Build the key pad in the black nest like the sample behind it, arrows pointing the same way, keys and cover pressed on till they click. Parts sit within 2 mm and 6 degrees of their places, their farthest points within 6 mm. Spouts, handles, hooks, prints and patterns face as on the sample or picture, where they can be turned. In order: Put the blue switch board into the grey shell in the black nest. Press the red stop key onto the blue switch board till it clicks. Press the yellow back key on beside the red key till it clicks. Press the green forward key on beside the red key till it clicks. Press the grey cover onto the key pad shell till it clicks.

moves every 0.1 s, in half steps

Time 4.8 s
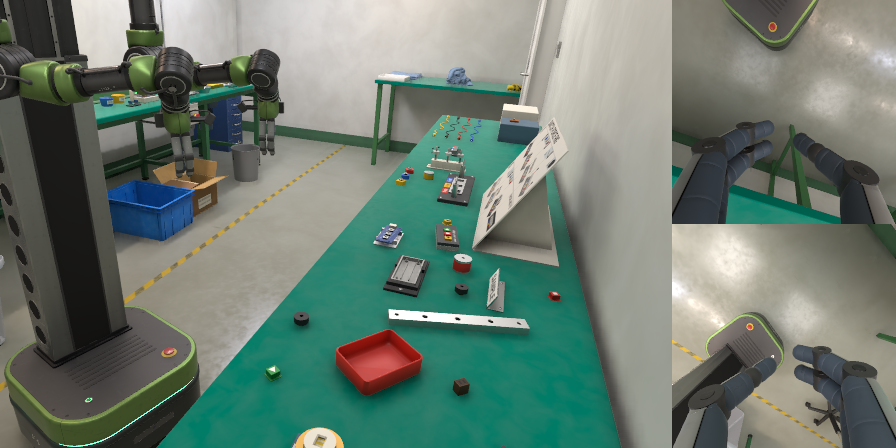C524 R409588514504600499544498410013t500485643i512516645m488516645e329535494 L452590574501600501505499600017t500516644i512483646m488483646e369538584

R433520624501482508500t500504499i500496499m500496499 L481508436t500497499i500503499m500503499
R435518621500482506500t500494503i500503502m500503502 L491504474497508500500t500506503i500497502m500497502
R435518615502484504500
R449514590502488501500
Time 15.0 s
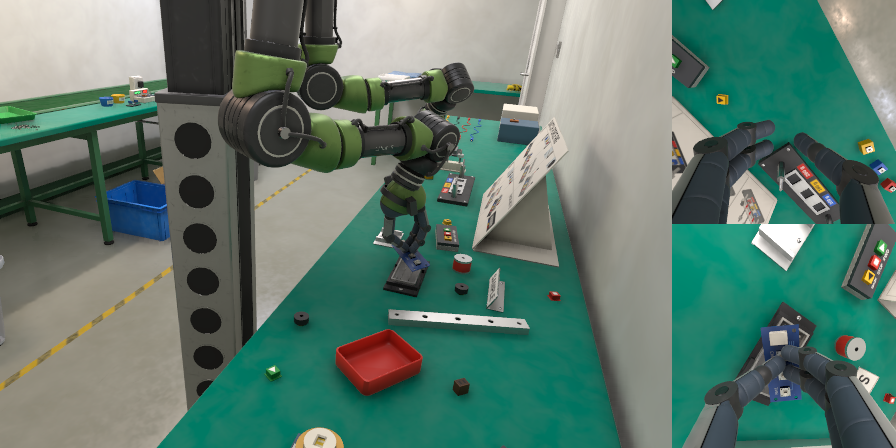C524 R539607464522595520588471539000t500493645i512506647m488505647e473537408 L563591562500600500452500588020t500519646i512482647m488482647e487538528

R497500500467364471500
R497498500465362473500
R496498499465362473500
R498498499467362471500
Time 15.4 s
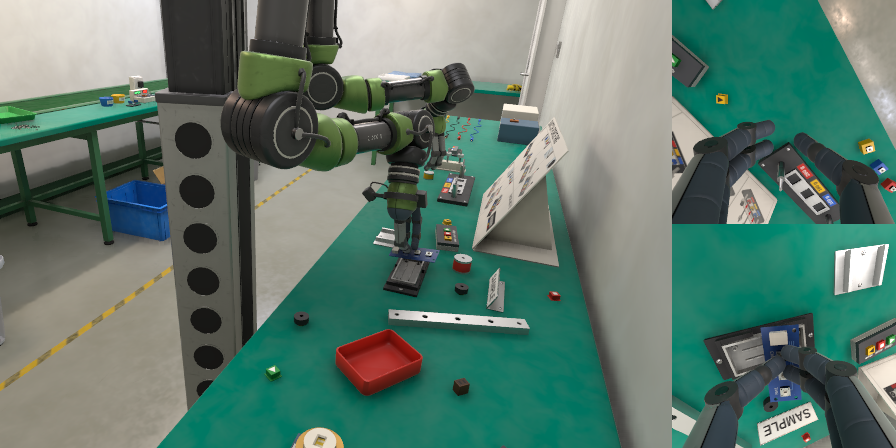C524 R539607464522595520539472588000t500493645i512506647m488505647e475537405 L563591562500600500452500588020t500519646i512482647m488482647e487538528

R498498499467362471500
R498500499467362471500
R497500497467362471500
R497500497467362471500
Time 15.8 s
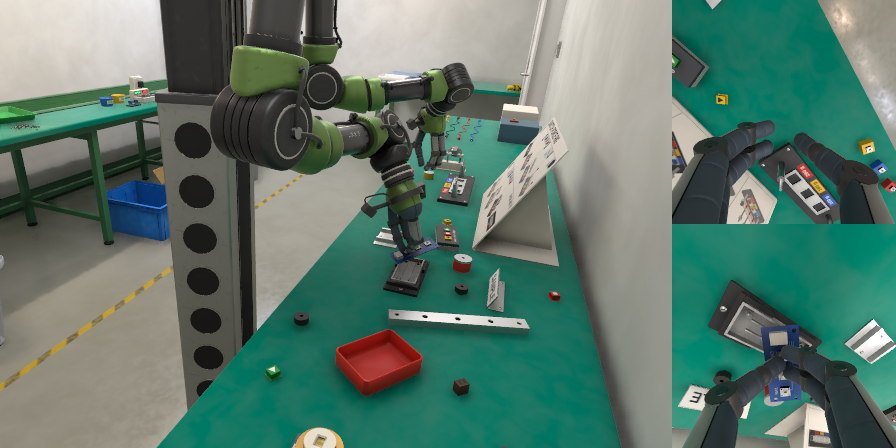C524 R539607464522596520452493587000t500493645i512506647m488505647e474535397 L563591562500600500452500588020t500519646i512482647m488482647e487538528

R498500493469380481500
R499502486473414498500
R501508480474446515500
R504516477473464525500
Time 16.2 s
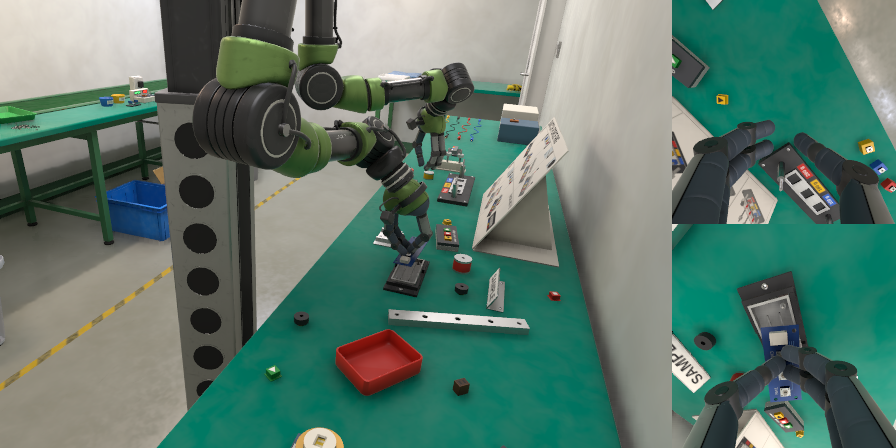C524 R539608462515598515412507548000t500493645i512506647m488505647e470533392 L563591562500600500452500588020t500519646i512482647m488482647e487538528

R504520483475472526500
R502522489478476526500
R502518494483482520500
Rt500507497i500493497m500493497
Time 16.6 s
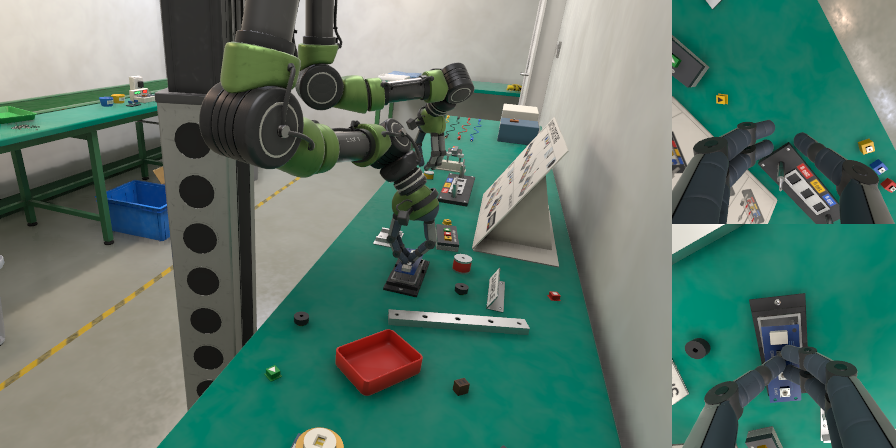C524 R539611459500600503406499534000t500493645i512506647m488505647e471535398 L563591562500600500452500588020t500519646i512482647m488482647e487538528

R498504499
hold
hold
hold
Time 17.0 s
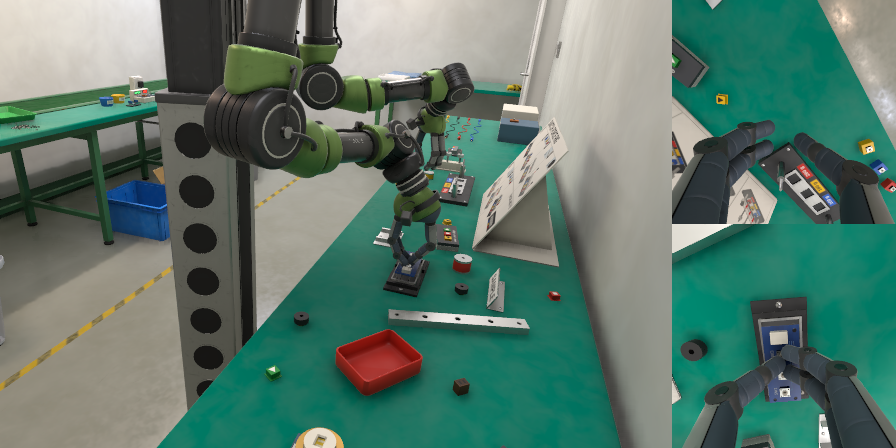C524 R539612459498600501405498532000t500493645i512506647m488505647e472535399 L563591562500600500452500588020t500519646i512482647m488482647e487538528

R499508502496498502500
R499516502493498505500
R500518500
R498516499
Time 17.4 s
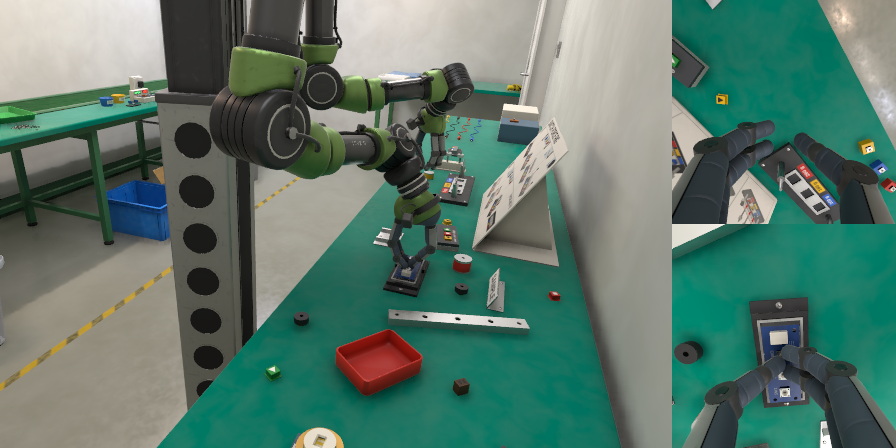C524 R539614459496600498405497531000t500493645i512506647m488505647e473536400 L563591562500600500452500588020t500519646i512482647m488482647e487538528

R498514499
R497512500
R497508500
hold
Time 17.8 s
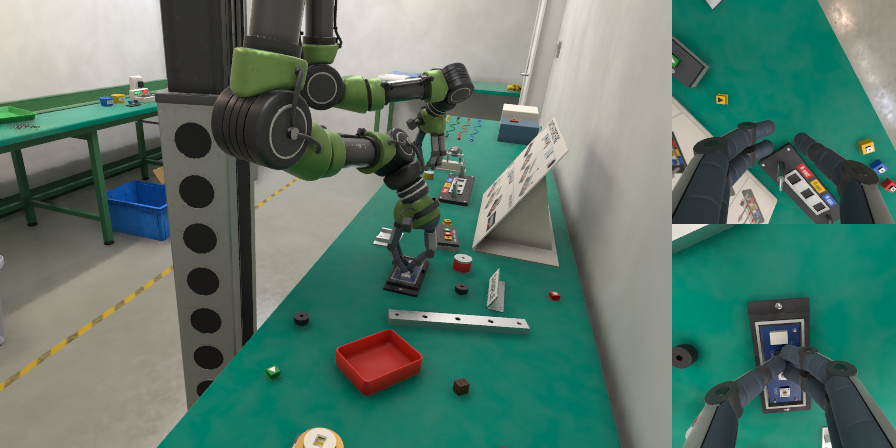C524 R539616459496600498405497531000t500493645i512506647m488505647e473536401 L563591562500600500452500588020t500519646i512482647m488482647e487538528

hold
Rt500508496i500492497
Rt500503498i500497498m500498498
R498500499t500495499i500505499m500506499
Rt500489500i500511499m500512500
Rt500488501i500512500m500512501
hold
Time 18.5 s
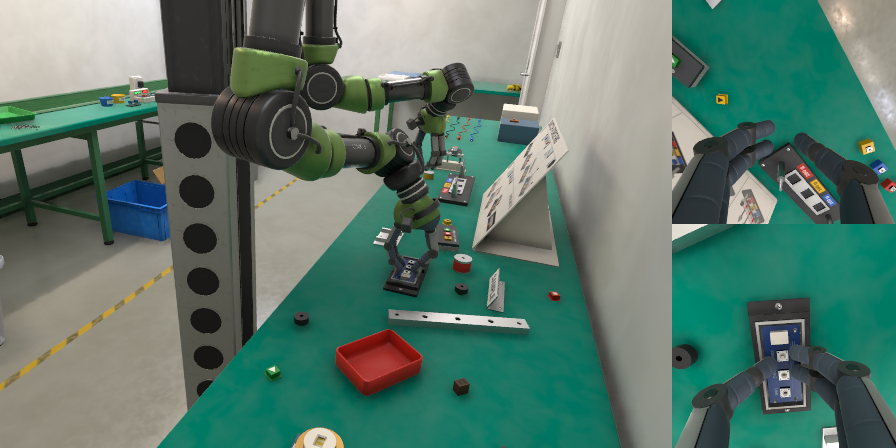C524 R539616459496600498405496531013t500484645i512514646m488514646e473536401 L563591562500600500452500588020t500519646i512482647m488482647e487538528

hold
Rt500499500
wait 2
R498494499
R498474499500498500500
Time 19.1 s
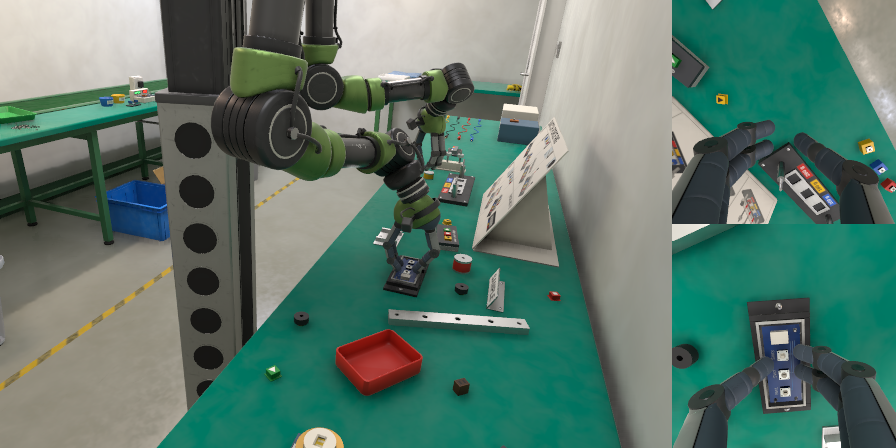C524 R539616459496600498405496531020t500481645i512518646m488518647e473536401 L563591562500600500452500588020t500519646i512482647m488482647e487538528

R504450498500496500500
R532434493500492500500
R566432488501488498500
R601448481501486498500
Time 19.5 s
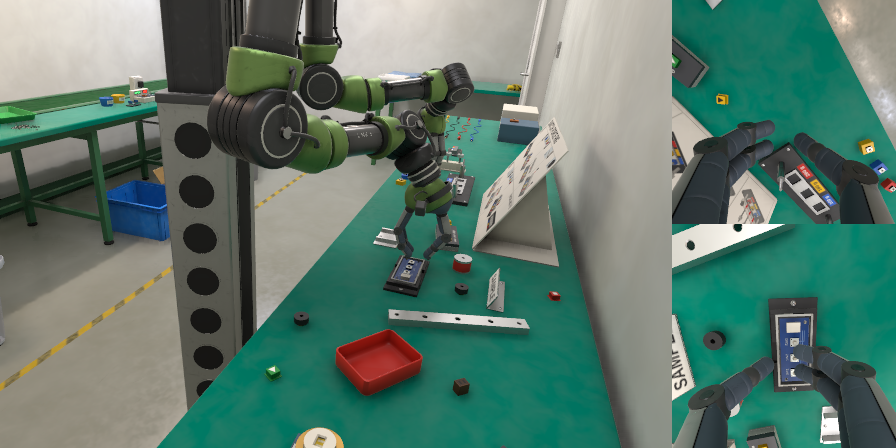C524 R545606458496600498404496527020t500481645i512518646m488518647e472536402 L563591562500600500452500588020t500519646i512482647m488482647e487538528

R623470477501486498500
R636488474501486498500
R640496473501486498500
R641498471501484498500
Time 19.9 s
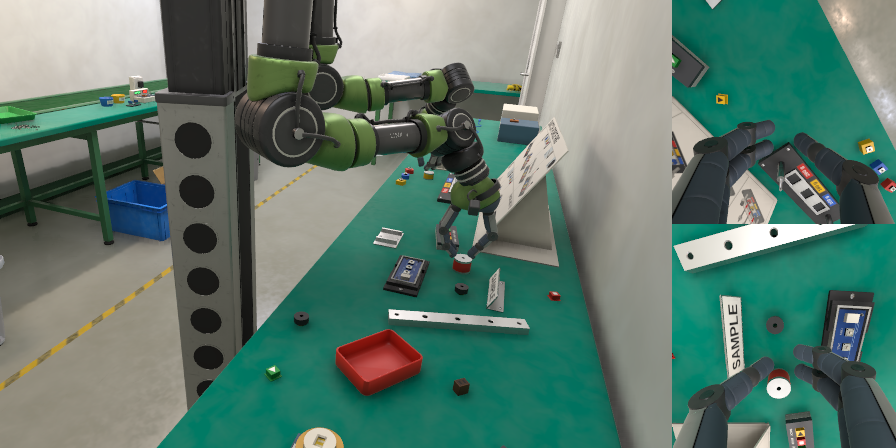C524 R567604454495600499402496519020t500481645i512518646m488518647e478538412 L563591562500600500452500588020t500519646i512482647m488482647e487538528

R641498471500484497500
R641498471500484497500
R640498473501486496500
R638500471503486497500
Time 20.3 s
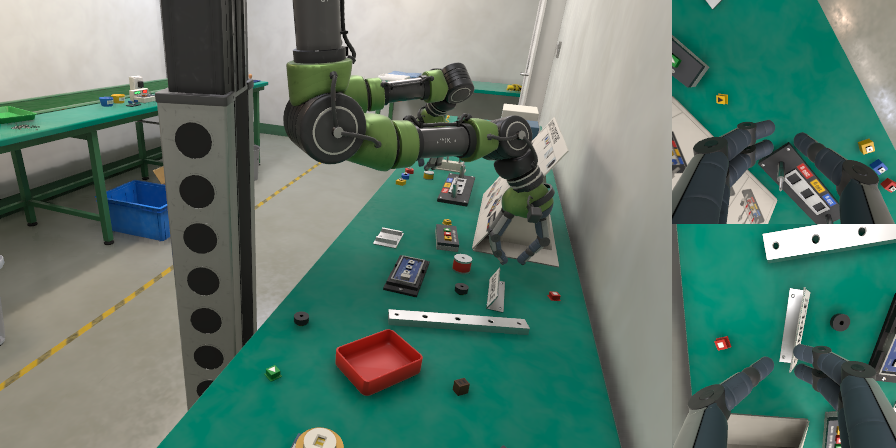C524 R591604450496600499401496510020t500481645i512518646m488518647e493538421 L563591562500600500452500588020t500519646i512482647m488482647e487538528

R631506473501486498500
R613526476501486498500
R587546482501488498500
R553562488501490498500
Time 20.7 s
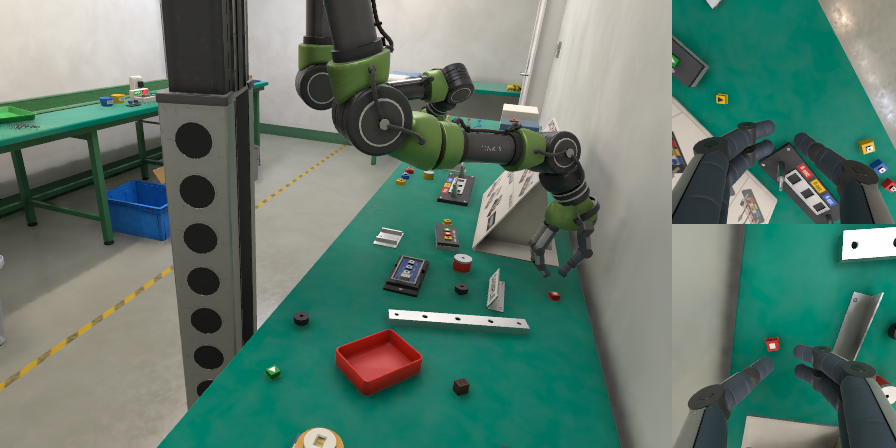C524 R609609447496600500400496502020t500481645i512518646m488518647e510535425 L563591562500600500452500588020t500519646i512482647m488482647e487538528

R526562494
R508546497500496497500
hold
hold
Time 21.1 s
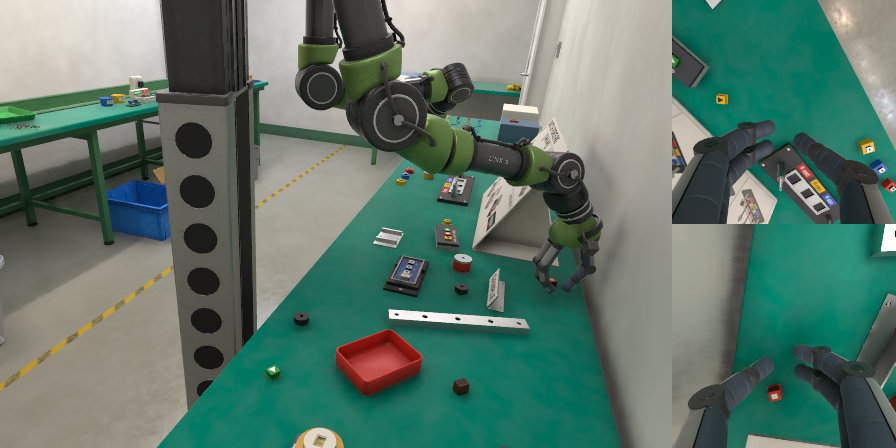C524 R612616446497600500400497500020t500481645i512518646m488518647e516534426 L563591562500600500452500588020t500519646i512482647m488482647e487538528

hold
hold
R502486510500496500500
R506476521500492500500
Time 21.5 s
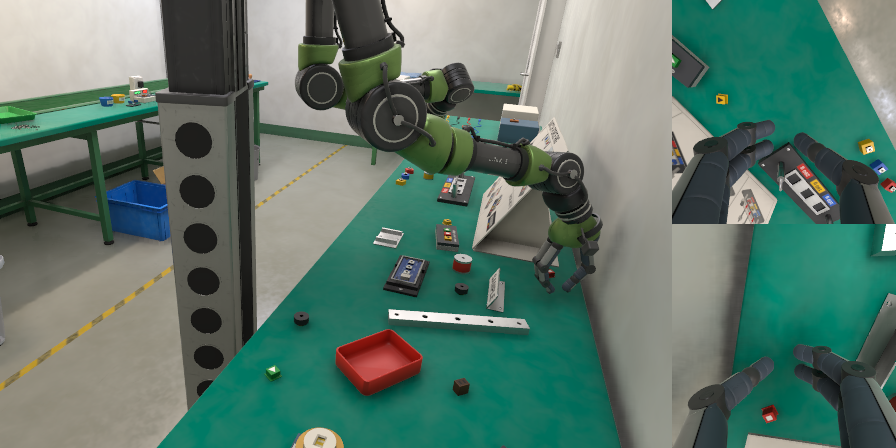C524 R612615447497600500400497499020t500481645i512518646m488518647e516534426 L563591562500600500452500588020t500519646i512482647m488482647e487538528

R515476550501484498500
R521488571500480500500
R521506574500480500500
R517518560500482500500
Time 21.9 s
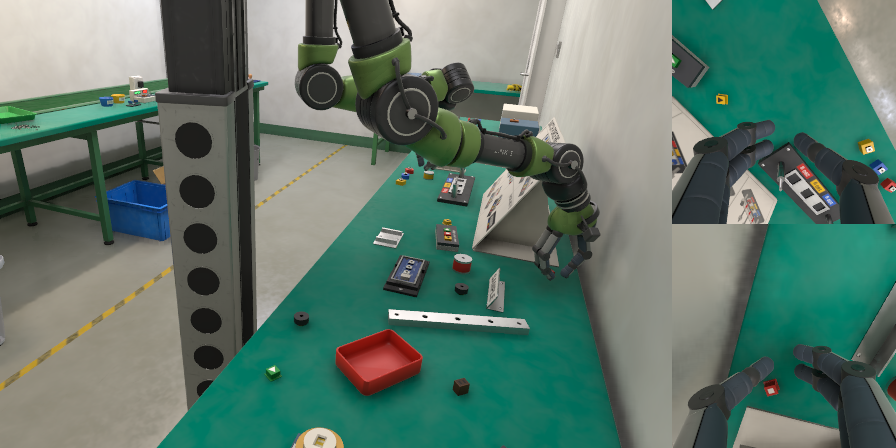C524 R615614457497600499401497489020t500481645i512518646m488518647e520532429 L563591562500600500452500588020t500519646i512482647m488482647e487538528

R510518535
hold
hold
hold
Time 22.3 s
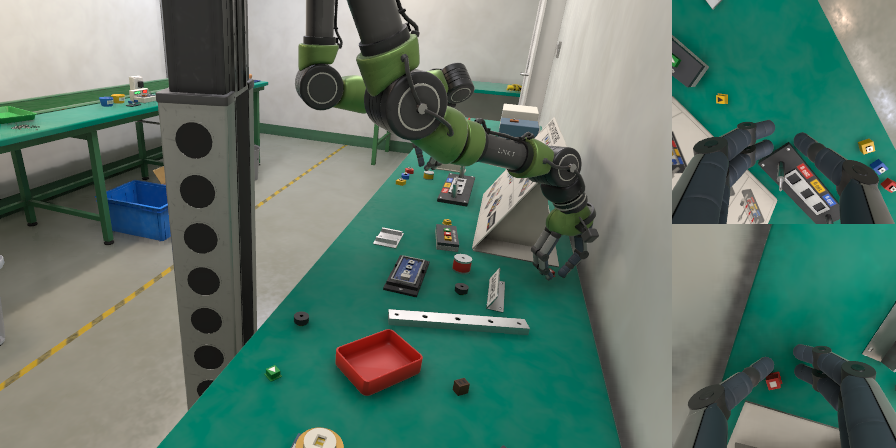C524 R616616460497600499401497485020t500481645i512518646m488518647e523530431 L563591562500600500452500588020t500519646i512482647m488482647e487538528

hold
hold
R489480506 L476502524
R477460514501498498500 L454504550
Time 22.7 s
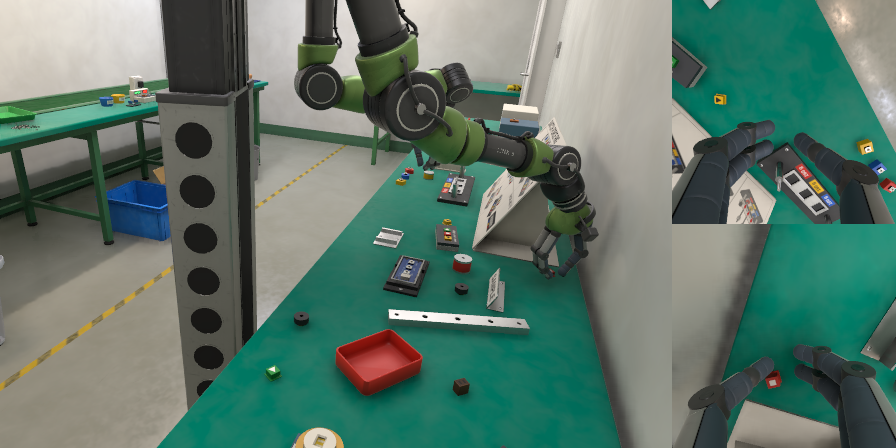C524 R616615461497600499401497485020t500481645i512518646m488518647e523530431 L562591564500600500452500588020t500519646i512482647m488482647e487538528

R451442529501496498500 L430506575
R429434542501494496500 L418504586
R424440545 L418506586
R434450540501496496500 L430504575
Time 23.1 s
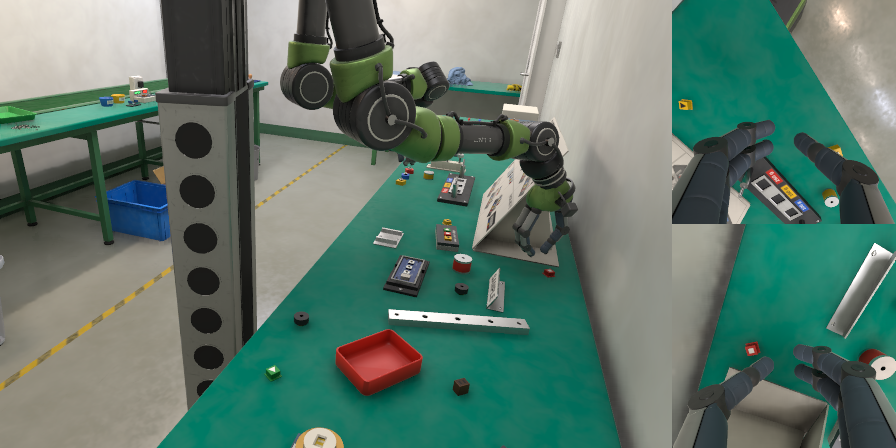C524 R607606466499600500402499483020t500481645i512518646m488518647e512534429 L551592576500600499452501587020t500519646i512482647m488482647e480538525

R457468526 L454504550
L476502524
hold
hold
